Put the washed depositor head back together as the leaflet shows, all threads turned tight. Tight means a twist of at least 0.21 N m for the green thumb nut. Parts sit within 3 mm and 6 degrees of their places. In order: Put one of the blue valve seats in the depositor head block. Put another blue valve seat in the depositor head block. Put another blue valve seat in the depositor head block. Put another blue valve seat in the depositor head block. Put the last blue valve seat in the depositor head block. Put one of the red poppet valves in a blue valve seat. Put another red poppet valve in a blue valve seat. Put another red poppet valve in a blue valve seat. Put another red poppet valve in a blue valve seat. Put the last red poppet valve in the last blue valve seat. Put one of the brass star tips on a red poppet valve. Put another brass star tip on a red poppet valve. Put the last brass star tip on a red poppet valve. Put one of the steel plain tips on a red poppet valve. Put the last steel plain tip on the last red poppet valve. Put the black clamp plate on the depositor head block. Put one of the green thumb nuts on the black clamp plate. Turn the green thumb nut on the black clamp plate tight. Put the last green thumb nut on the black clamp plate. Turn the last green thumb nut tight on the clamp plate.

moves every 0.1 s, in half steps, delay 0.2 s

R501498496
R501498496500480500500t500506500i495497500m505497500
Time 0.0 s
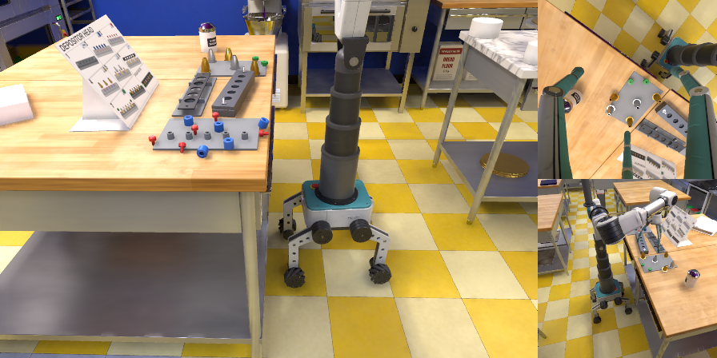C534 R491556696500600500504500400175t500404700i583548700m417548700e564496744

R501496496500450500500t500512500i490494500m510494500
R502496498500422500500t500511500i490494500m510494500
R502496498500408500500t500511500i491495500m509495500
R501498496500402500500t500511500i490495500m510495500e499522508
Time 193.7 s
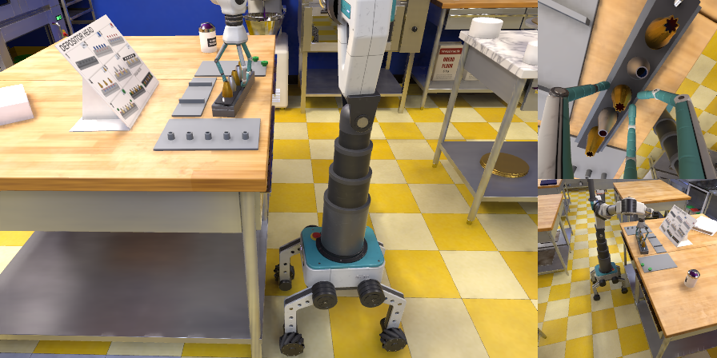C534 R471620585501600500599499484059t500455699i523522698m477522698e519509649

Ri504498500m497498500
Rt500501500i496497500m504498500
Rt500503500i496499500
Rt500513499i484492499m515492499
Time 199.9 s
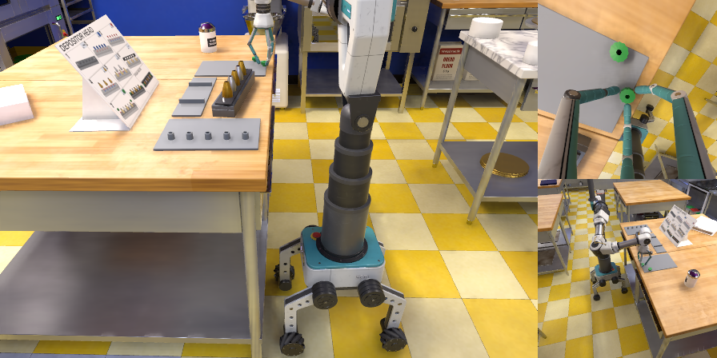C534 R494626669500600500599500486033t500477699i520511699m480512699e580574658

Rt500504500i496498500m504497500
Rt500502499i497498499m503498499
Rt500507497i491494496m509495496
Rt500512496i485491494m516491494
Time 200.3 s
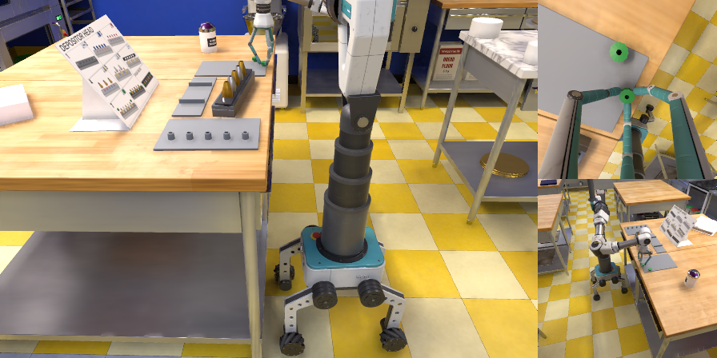C534 R494626669500600500599500486026t500480700i517510700m484510700e580574658

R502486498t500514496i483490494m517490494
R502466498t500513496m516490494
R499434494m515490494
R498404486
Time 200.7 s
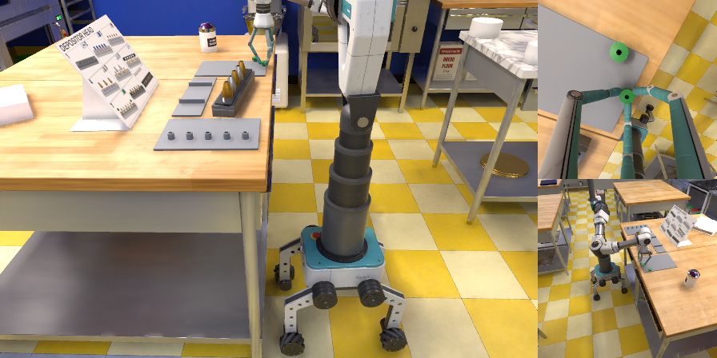C534 R494626669500600500599500486023t500481699i515509699m485510699e580574658

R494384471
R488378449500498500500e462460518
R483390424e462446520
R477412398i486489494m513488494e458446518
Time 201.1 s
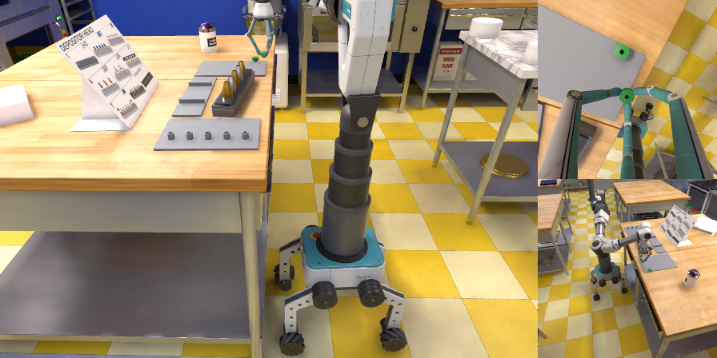C534 R493614668500600500599500486023t500481699i515509699m485510699e577571659

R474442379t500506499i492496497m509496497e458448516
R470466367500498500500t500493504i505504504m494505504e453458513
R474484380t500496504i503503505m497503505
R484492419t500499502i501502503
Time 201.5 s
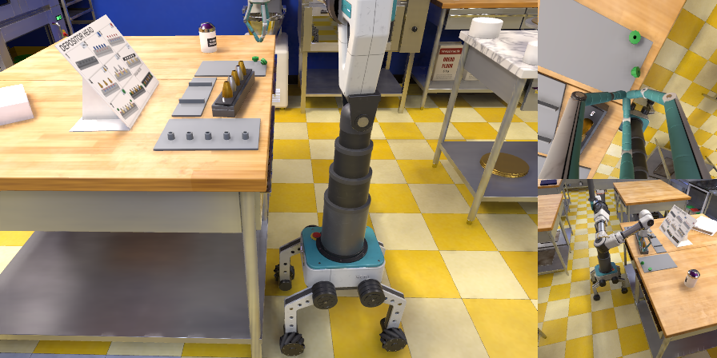C534 R490599654500600500599500487000t500492696i505501695m495501695e570563662

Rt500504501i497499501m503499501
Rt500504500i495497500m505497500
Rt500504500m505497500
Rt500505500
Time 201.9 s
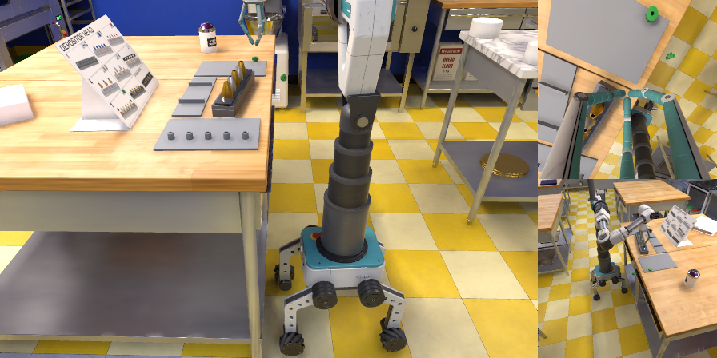C534 R486597640500600501599500487005t500490699i506504700m493504700e564558663

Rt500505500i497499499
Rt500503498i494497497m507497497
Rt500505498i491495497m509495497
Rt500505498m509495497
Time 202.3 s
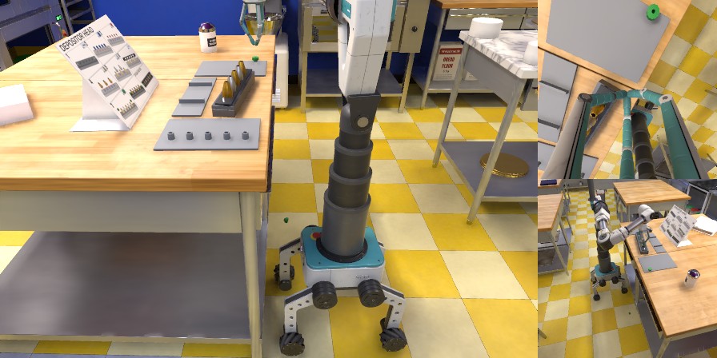C534 R486597639500600500599500487000t500494700i505503701m495503701e564558663

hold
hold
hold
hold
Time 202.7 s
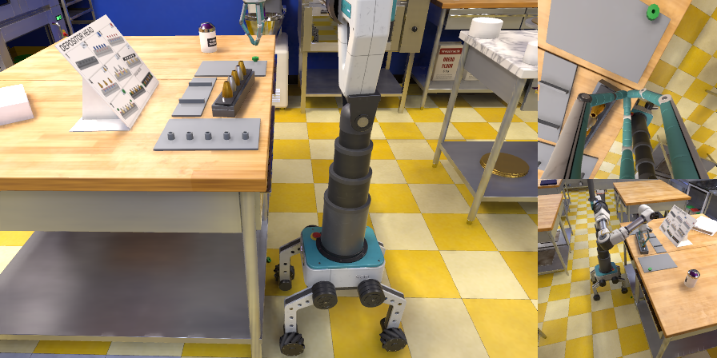C534 R486597639500600500599500487000t500494700i505502701m495502701e564559663

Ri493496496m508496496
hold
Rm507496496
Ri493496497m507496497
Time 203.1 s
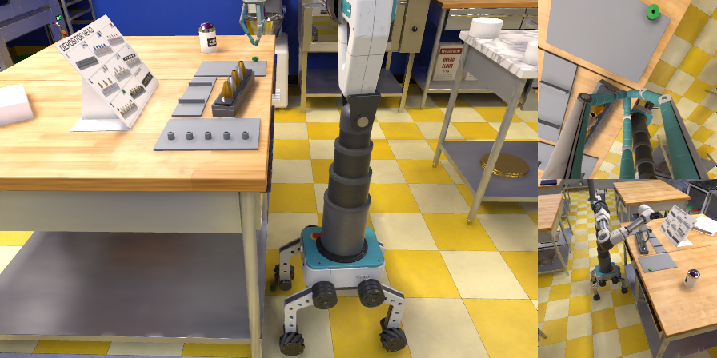C534 R486597639500600500599500487000t500494700i505502700m495502701e564559663

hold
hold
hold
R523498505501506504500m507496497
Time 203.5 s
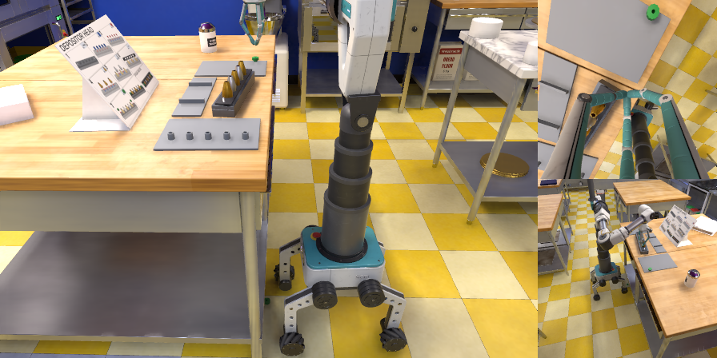C534 R486597639500600500599500487000t500494700i505502700m495502700e564559663

R545498516499512508500t500499499i499499498m501499498
R575498527498520516500t500488500i511506500m489506500e595570474
R596496536497526521500t500480500i519511500m481511500e626578461
R605498539496530525500t500482500i518511500m482511500e640580447
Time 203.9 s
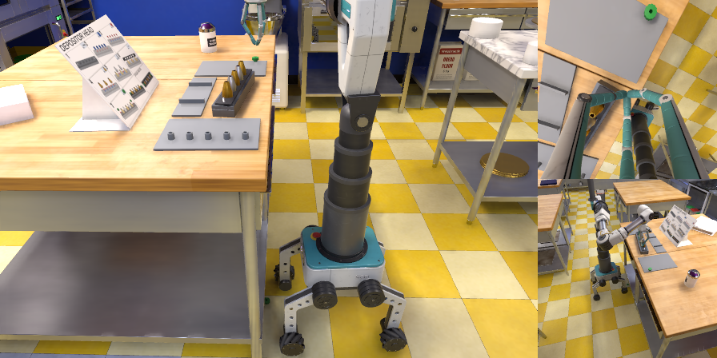C534 R488598640498600500599502485000t500493699i505502700m495502700e567561663

R607498541496534525500i510506500e638582435
R607500539494534525500t500497500e636578423
R605500539492534525500e637560415
R603498539491532524500e629550412
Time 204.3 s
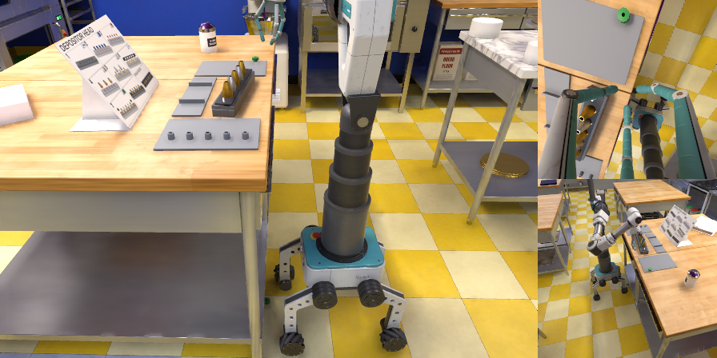C534 R502597646485599499595514470043t500472699i524514699m476514699e587573656

R599498538491530522500m501500500e610544413
R584498532492524517500e588528424
R564500523494518513500e577510436
R539498515e553498460
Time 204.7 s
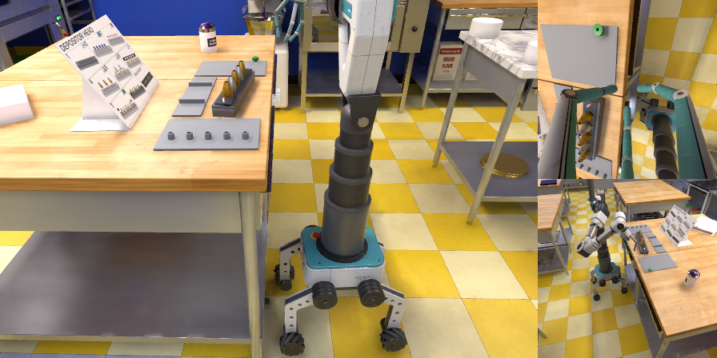C534 R517597652472596499585524453044t500472699i525514700m475514699e607583642

Re529494479
hold
R500498498
hold
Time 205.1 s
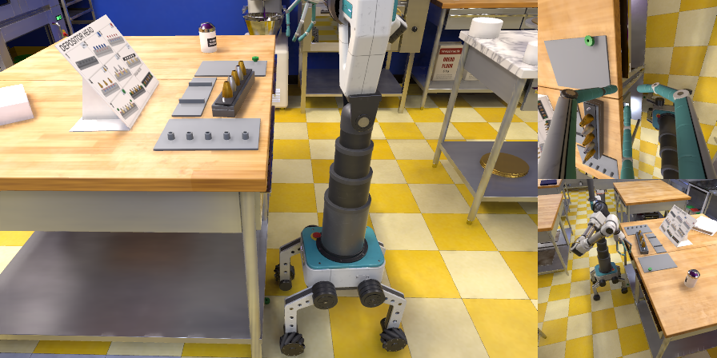C534 R525597656466594498579528446044t500472699i525514700m476514699e616584634

hold
hold
hold
R495498497
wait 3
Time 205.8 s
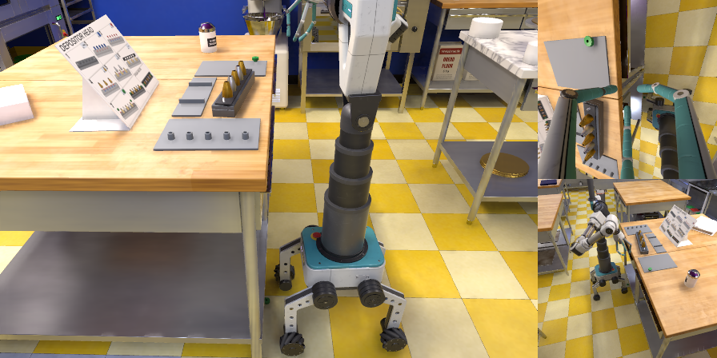C534 R526597656466594498580528446044t500472699i525514700m476514699e617584634

hold
R485490508502500498500
R471486521501498494500
R441496539502496488500
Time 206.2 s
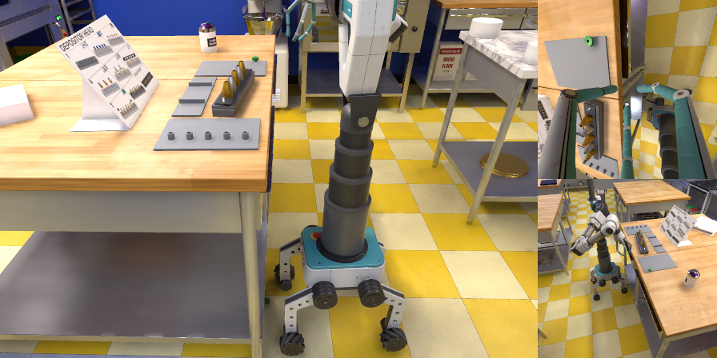C534 R525597656466594498580528446044t500472699i525514700m476514699e617584634

R417514555502496484500
R398530564503494479500
R393542566505494477500
R391546569504494475500e386456574
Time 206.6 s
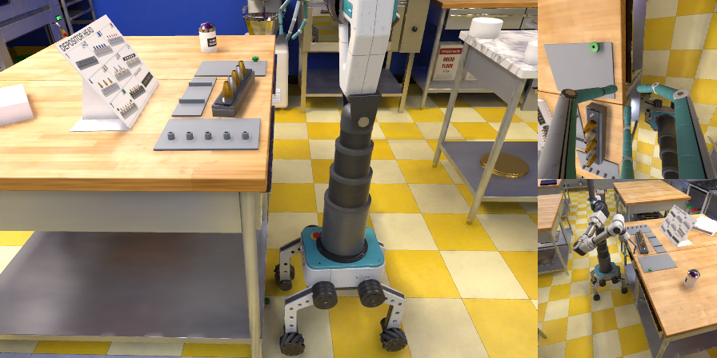C534 R517598662472596498582523448044t500472699i525514700m476514699e610578642

R391550567504494475500e378462565
R391552567505494477500e373460557
R394554564505494477500e374464547
R404556561505494479500
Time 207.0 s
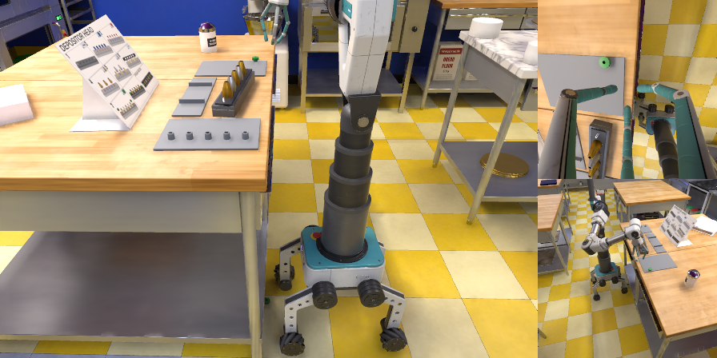C534 R501606674486599498586511451044t500472699i525514700m476514699e593570654

R417556553506496483500
R441552539504496487500e426474517
R463546524e451490509
R483530511e474506502
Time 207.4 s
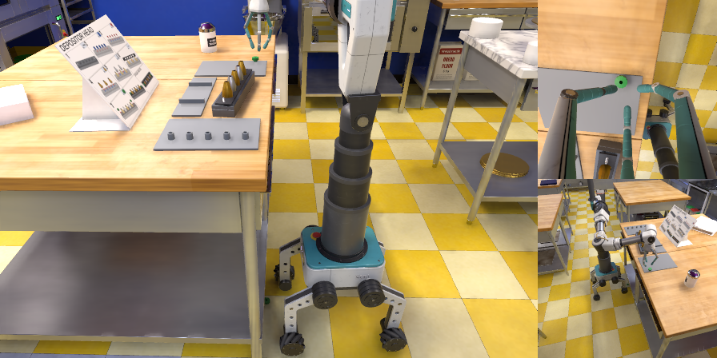C534 R486615684498600499589502454044t500472699i525514700m476514699e574564661

R494516503502500500500
hold
hold
R502496498500500500500
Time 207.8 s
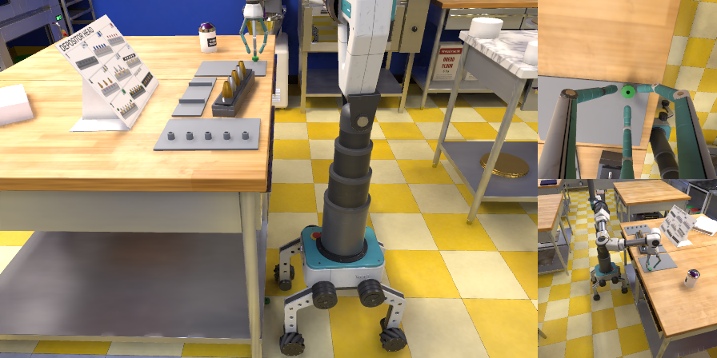C534 R483620686500600500589500455044t500472699i525514700m476514699e568563662

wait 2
R504510497
R504522497
R504532497
R504530497
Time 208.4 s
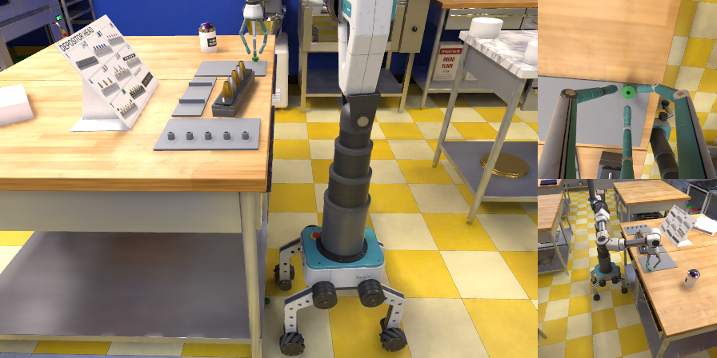C534 R483621686500600500589500455044t500472699i525514700m476514699e568563662

R504520497
hold
hold
hold
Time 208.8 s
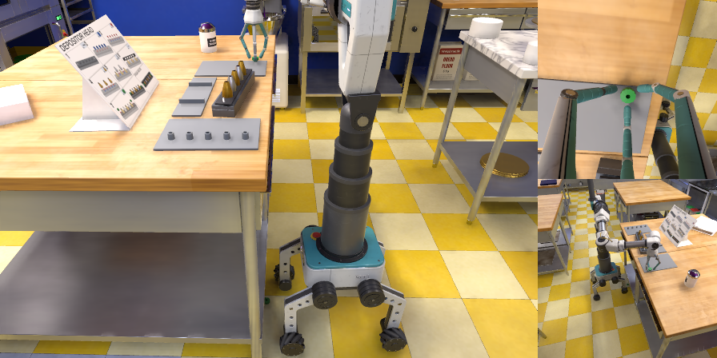C534 R483626686501600500589500455044t500472699i525514700m476514699e569564662

hold
hold
hold
R504496497
R506496497
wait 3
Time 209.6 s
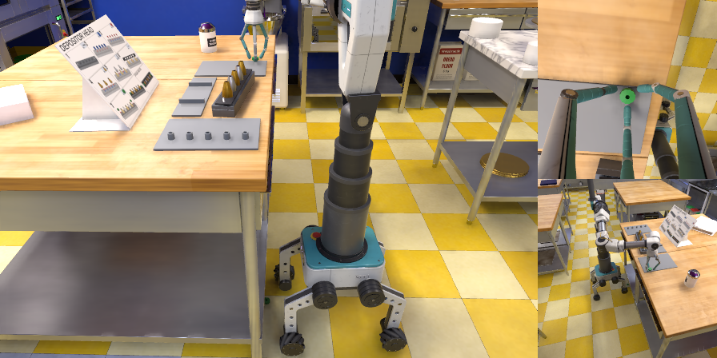C534 R483626686500600500589500454044t500472699i525514700m476514699e569564662

hold
Rt500505500i495498500m504498500
hold
Rt500505500i495498500m504498500
Rt500505500i496497500m504498500
Ri496497500m504498500
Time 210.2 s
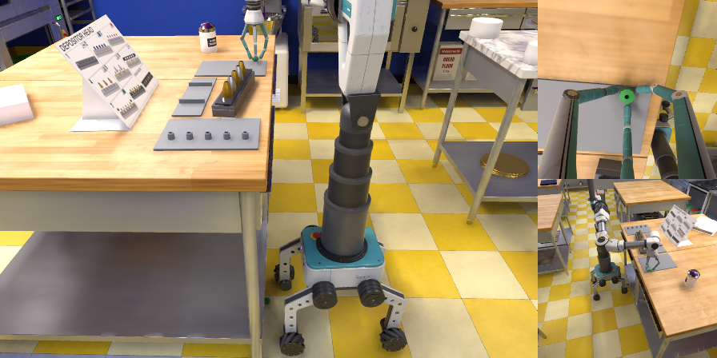C534 R484626686500600500589500455036t500476699i521512700m479513699e569564662

Rt500505500i496497500m504498500
Rt500505500i496498500m504498500
Rt500502499i496498499m503498499
Rt500506497i490494496m509494496
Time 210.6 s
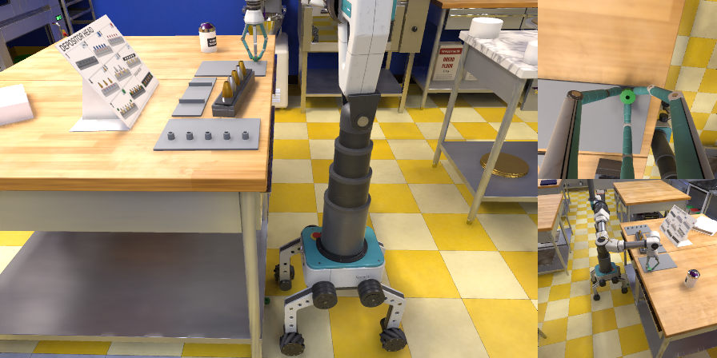C534 R484626686500600500589500455027t500481699i517510700m482511699e569564662

Rt500511496i483490493m516490494
R504486497t500513496i482490493m517490494
R504464497
R501432492500498500500
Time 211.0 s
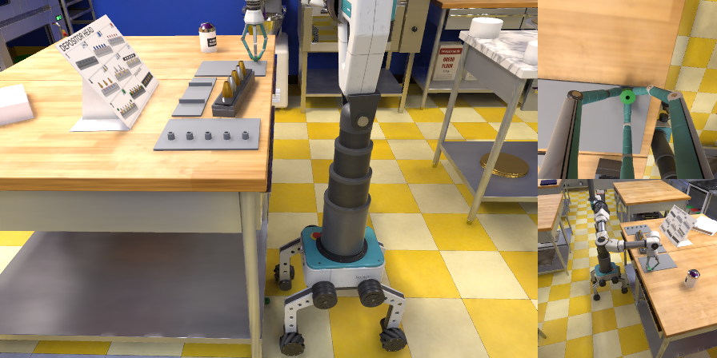C534 R483626686500600500589500455024t500482699i516509699m484509699e569564662

R500400484500494500500
R497382466500492500500m517491494
R496376446500492500500
R492390418500492500500
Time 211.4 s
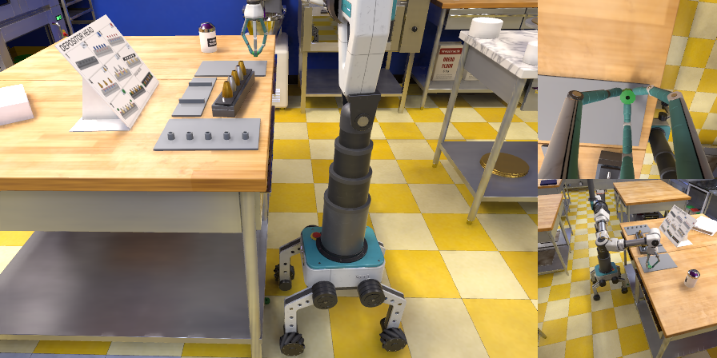C534 R483618686500600500589500455023t500482699i515509699m484509699e568563662

R486414393500492500500
R483442373500490500500
R484468363500490500500
R483484357500490498500e479476505
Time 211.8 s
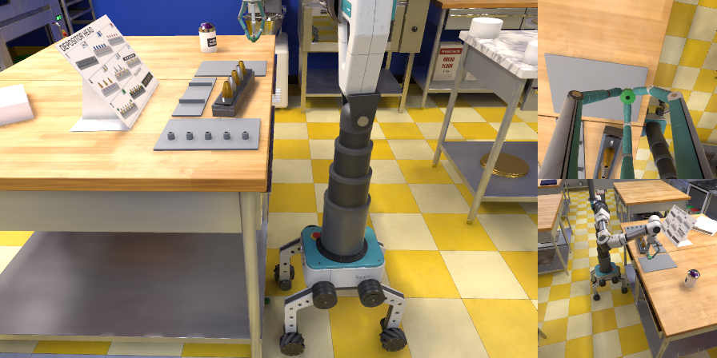C534 R482601675500600500591500459023t500482699i516509699m484510699e565560663

R485494355498490498500e472472504
R482496353498490498500e466466505
R482498351498490500500e460462504
R482498353498490500500
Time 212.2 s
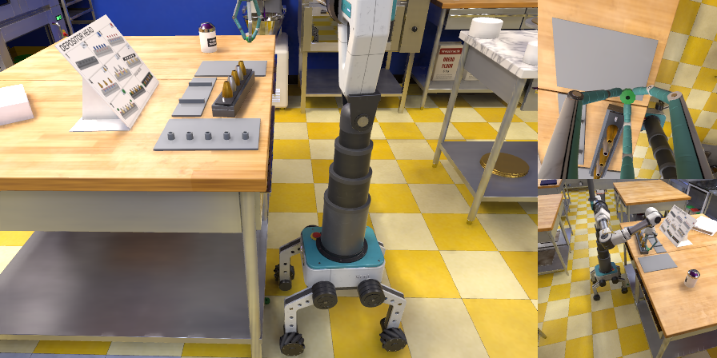C534 R478597654500600501593500464023t500482699i516509699m484510699e560556664

R482498351498488500500
R482496353498488500500
R482496353498488500500
R482496353498490500500
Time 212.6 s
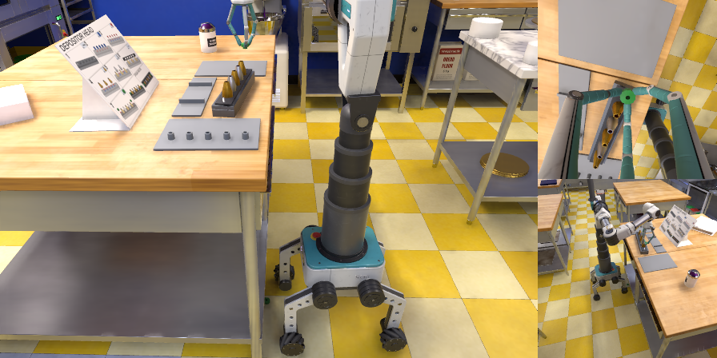C534 R475597631500600501595500470023t500482699i516509699m484510699e552549664

R484498353498490500500
R484498353498490500500
R482498353498490500500
R482498353498490500500
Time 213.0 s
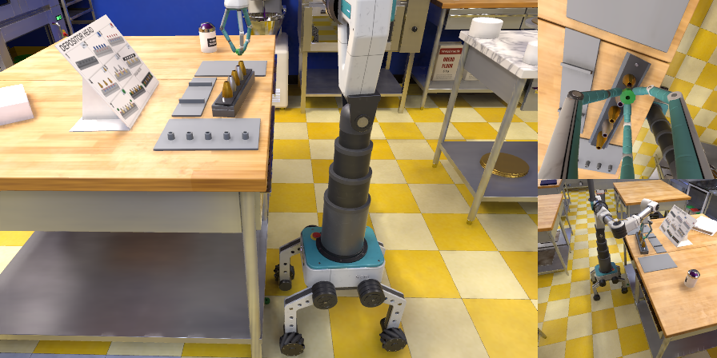C534 R471597608500600501597500476023t500482699i516509699m484510699e538538662

R482498353498488500500e398408438
R483498355498490500500e398408426
R483498355498490500500e399416418
R485504355498492500500e401422407
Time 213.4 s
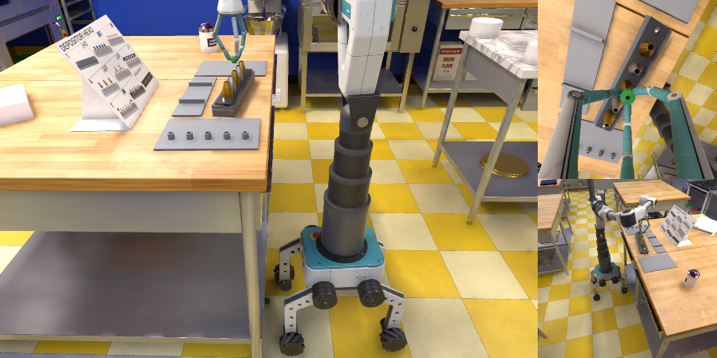C534 R467597585500600501598500481023t500482699i516509699m484510699e520524655

R483514355498490500500e404428397
R484530367498492500500
R487552387498492500500
R492564416
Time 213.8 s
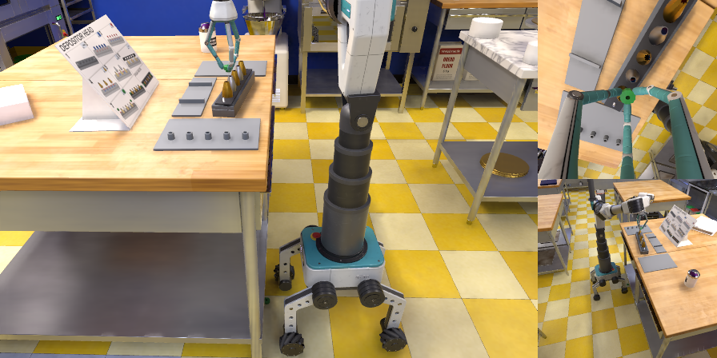C534 R464598563501600501599500487023t500482699i516509699m484510699e503509639

R497566450498496500500
R498552476
Rm517492494
hold
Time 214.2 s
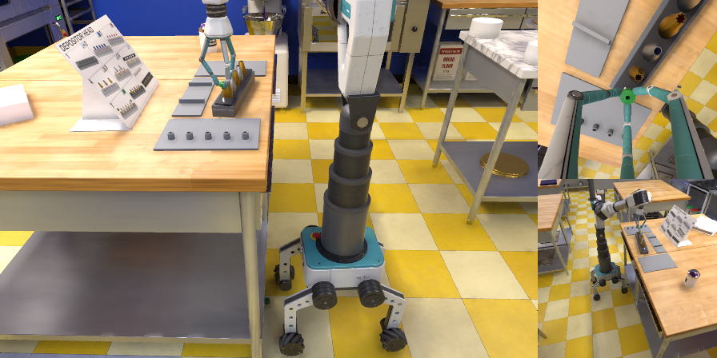C534 R462607547501600501600499490023t500482699i516509699m484510699e490506625

R504502497
R504500497
hold
hold
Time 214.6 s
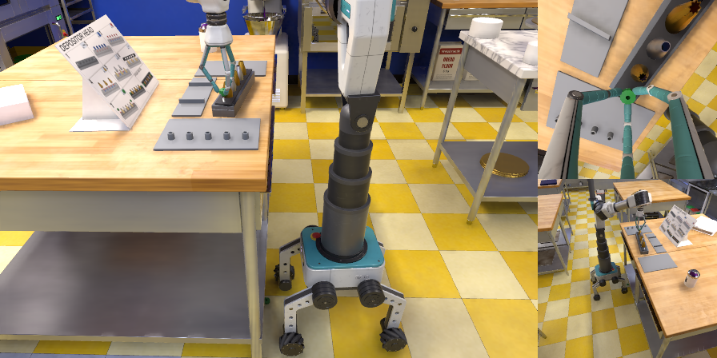C534 R461611546501600500600499491023t500483699i516508699m484510699e489507624

Rt500511497i482492493m517491494
R502498498
R500500498
R498504498
R498506500e499514508
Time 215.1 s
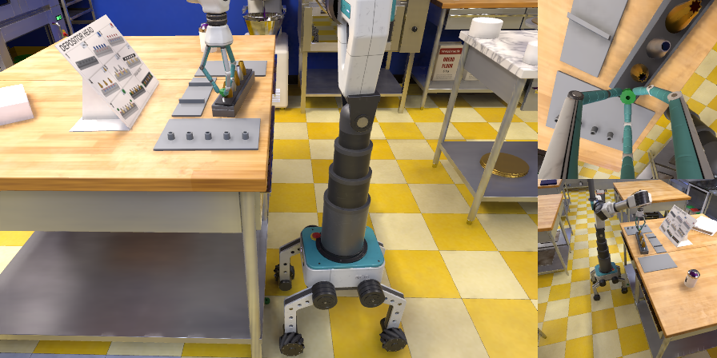C534 R462611546501600500600499491023t500483699i516509699m484510699e489507624

R500506500
R502506498500500502500
R502506498
hold
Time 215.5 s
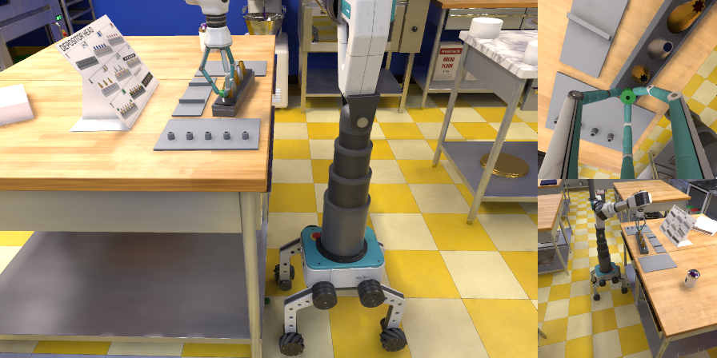C534 R461613547501600500600499491023t500483699i516509699m484510699e488508625

hold
hold
hold
hold
hold
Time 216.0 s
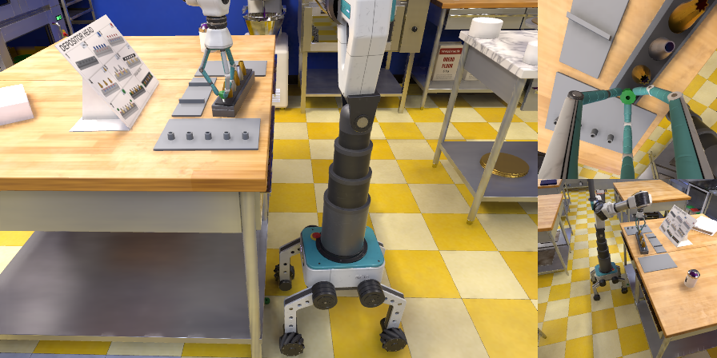C534 R461613547500600500600500491023t500483699i515509699m484510699e488509624

hold
hold
R504500499
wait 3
R502502498
R502506498
R502510498
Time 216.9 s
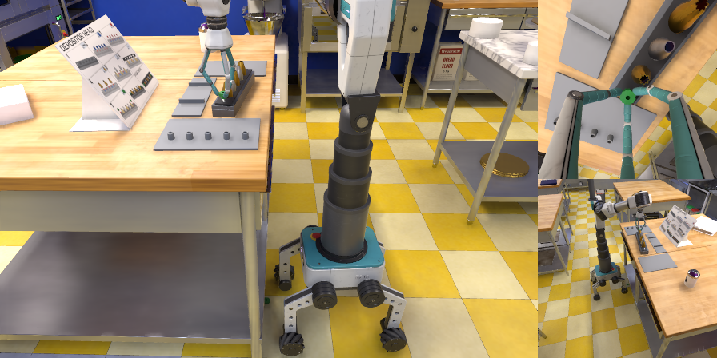C534 R461614547500600500600500491023t500483699i515509699m484510699e488509625

R502510498
hold
hold
R504500499
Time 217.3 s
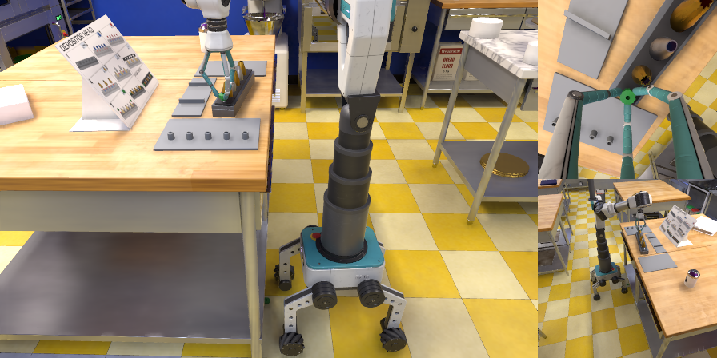C534 R461615546500600500600500491023t500482699i515509699m484510699e488509624

hold
hold
R504502499
hold
R504504499
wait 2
R504502497i482493494
R504500497500506500500
R504500497500544500500
R504500497500586500500e504490499
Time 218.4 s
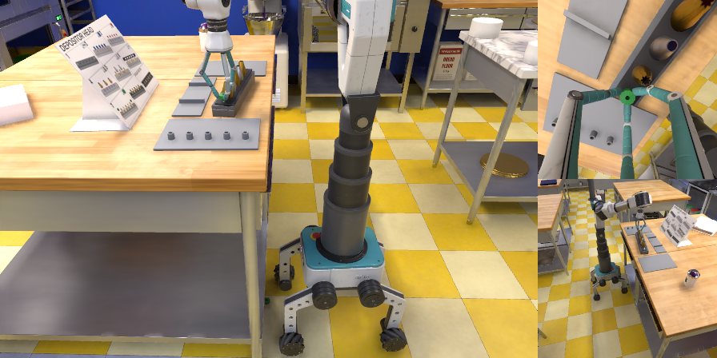C534 R461615546500600500600500491023t500482699i515508699m484510699e488509624

R504500497500622500500
R504500497500638500500i482494494m517489493e505482493
R504500497500646500500
R504500497500640500500e505480491
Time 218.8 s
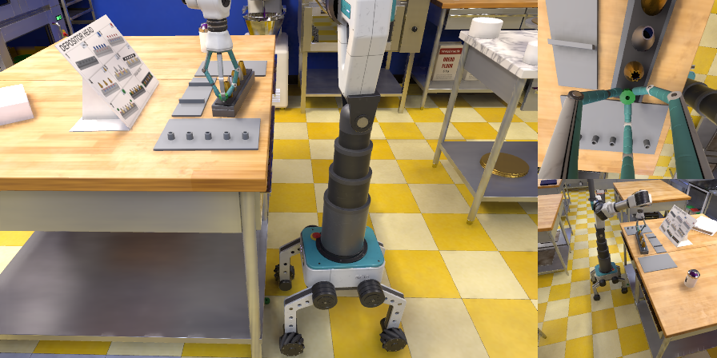C534 R461615546500600500586500449023t500482699i515508699m484511699e488507623

R504500497500604498500
R502500498500562498500
R502500498
Ri481495494
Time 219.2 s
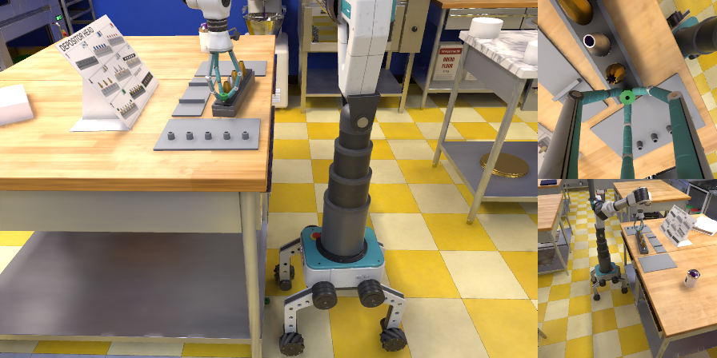C534 R461615546500600500535500406023t500482699i515508699m484510699e488504621

hold
hold
Rt500508498i486496496m513492496
R502500498500492502500t500503499i495499499m504497499
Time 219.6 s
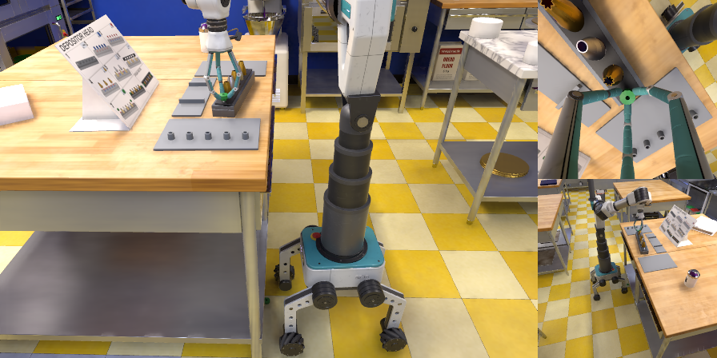C534 R461615546501600500528500404023t500482699i515508699m484510699e488503621

R502500498500458502500t500499500i501500500m499500500
R502500498500418502500t500499500i501500500m499501500
R502500498500388500500t500498500i501501500m499501500e496528517
R502500498500374500500t500498500i502501500m499502500
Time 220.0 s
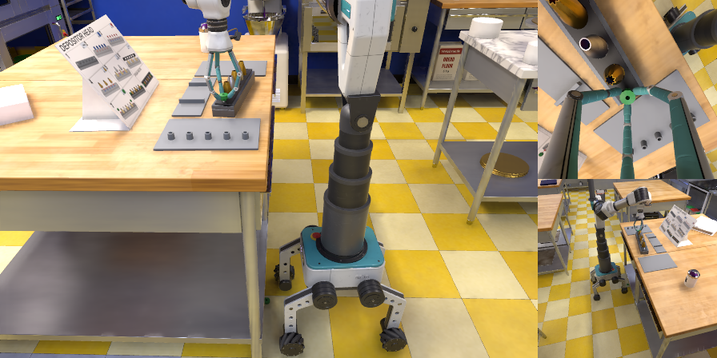C534 R461615546500600500537500407026t500481699i517509699m482510699e489503621

R504498497500370500500t500494500i506503500m496503500e497534519
R504496497500374500500t500493500i507504500m495503500
R516492498500406502500i505503500m496502500
R526488496
